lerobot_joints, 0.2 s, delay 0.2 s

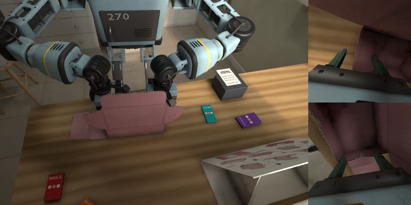R joints 102 31 -91 102 76 -85 -19, 476 -115 84, 1 -1 -100, 100 2 1, 82. L joints 103 27 -94 100 78 -83 74, 477 98 78, -1 0 -100, 2 -100 0, 76. Torso joints 415. Base. Camera 945 0 683, -63 10 -77, 11 99 3
{"right_j1.pos": 101.9, "right_j2.pos": 30.6, "right_j3.pos": -90.7, "right_j4.pos": 102.1, "right_j5.pos": 76.1, "right_j6.pos": -85.1, "right_j7.pos": -18.7, "right_grip.pos": 74, "left_j1.pos": 103.5, "left_j2.pos": 27.5, "left_j3.pos": -93.5, "left_j4.pos": 99.5, "left_j5.pos": 78.0, "left_j6.pos": -83.2, "left_j7.pos": 74.1, "left_grip.pos": 69, "t1.pos": 415.3, "forward.pos": 0.0, "left.pos": 0.0, "turn_left.pos": 0.0}

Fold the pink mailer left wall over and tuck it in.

{"right_j1.pos": 101.2, "right_j2.pos": 30.7, "right_j3.pos": -91.3, "right_j4.pos": 101.6, "right_j5.pos": 75.4, "right_j6.pos": -84.4, "right_j7.pos": -19.0, "right_grip.pos": 75, "left_j1.pos": 103.3, "left_j2.pos": 27.3, "left_j3.pos": -93.6, "left_j4.pos": 99.1, "left_j5.pos": 77.8, "left_j6.pos": -83.1, "left_j7.pos": 73.9, "left_grip.pos": 55, "t1.pos": 414.8, "forward.pos": 0.0, "left.pos": 0.2, "turn_left.pos": 0.0}
